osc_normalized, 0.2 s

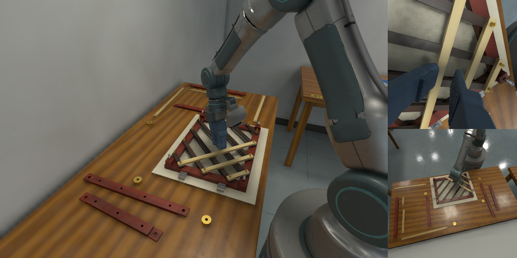R 239 -392 86, -13 32 -94, -35 87 34, 22. Base. Camera 366 227 576, -3 -83 -56, -100 3 2

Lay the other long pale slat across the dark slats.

[0.003, 0.001, 0.093, 0.000, 0.000, 0.000, 0.52, 0.000, 0.000, 0.000]
